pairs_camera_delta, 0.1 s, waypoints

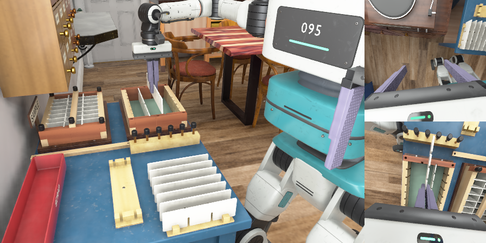R -103 -118 1047, 0 88 47, -96 13 -25, 3. L 246 81 348, 0 88 47, -49 -41 77, 128. Base. Camera 1263, 0 -88 -47

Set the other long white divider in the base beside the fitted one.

R: position x=+8 y=-13 z=+57 rotation rx=+0.2 ry=+0.1 rz=+0.2 grip=-3 | L: position x=+1 y=+0 z=+0 rotation rx=-0.1 ry=+0.0 rz=+0.0 | base forward=+0 left=+0 turn_left=+0.0
